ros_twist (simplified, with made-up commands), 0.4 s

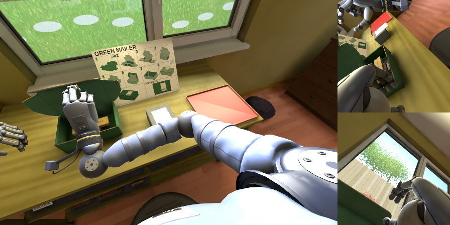R 515 145 270, 98 2 -21, 21 0 98, 36, tips 15 21 125, 24 72 125, 7 73 125, -10 40 66, -22 40 59. L 474 410 153, 0 0 -100, -5 100 0, 36, tips 15 -21 125, 21 -72 125, 4 -72 126, -13 -73 122, -28 -75 109. Base. Head -20 52. Camera 121 -25 588, 58 -21 -78, -34 -94 0

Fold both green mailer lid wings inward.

right_twist: {linear: {x: -0.007, y: -0.036, z: -0.011}, angular: {x: 0.11, y: 0.17, z: 0.07}}
right_gripper: {position: 0.036}
right_thumb: {thumb_x: 0.000, thumb_y: 0.000, thumb_z: 0.000}
right_index: {index_x: 0.000, index_y: 0.000, index_z: 0.000}
right_middle: {middle_x: 0.000, middle_y: 0.000, middle_z: 0.000}
right_ring: {ring_x: 0.000, ring_y: 0.000, ring_z: 0.000}
right_little: {little_x: 0.000, little_y: 0.000, little_z: 0.000}
left_twist: {linear: {x: 0.032, y: 0.001, z: 0.015}, angular: {x: -0.17, y: 0.04, z: 0.30}}
left_gripper: {position: 0.036}
left_thumb: {thumb_x: 0.000, thumb_y: 0.000, thumb_z: 0.000}
left_index: {index_x: 0.000, index_y: 0.000, index_z: 0.000}
left_middle: {middle_x: 0.000, middle_y: 0.000, middle_z: 0.000}
left_ring: {ring_x: 0.000, ring_y: 0.000, ring_z: 0.000}
left_little: {little_x: 0.000, little_y: 0.000, little_z: 0.000}
cmd_vel: {linear: {x: 0.000, y: 0.000}, angular: {z: 0.000}}
head: {pan: 0.00, tilt: 0.00}
